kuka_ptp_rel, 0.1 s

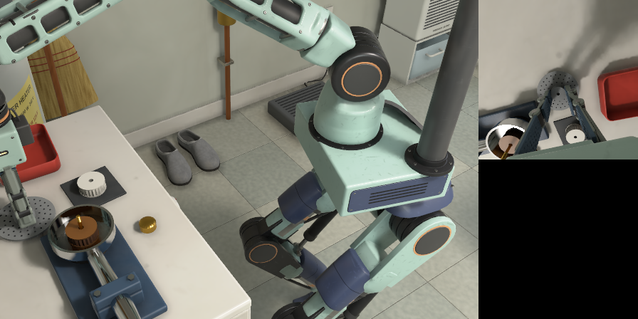R joints 13 52 43 62 -34 77 -172, 650 85 32, 0 0 -100, 29 -96 0, 32. Torso joints 239. Base. Camera 456 776 678, -19 -73 -66, -97 25 0

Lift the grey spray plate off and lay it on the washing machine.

PTP_REL {A1 -0.02, A2 0.03, A3 -0.01, A4 -0.06, A5 0.00, A6 0.02, A7 -0.02}
GRIP(0.9)
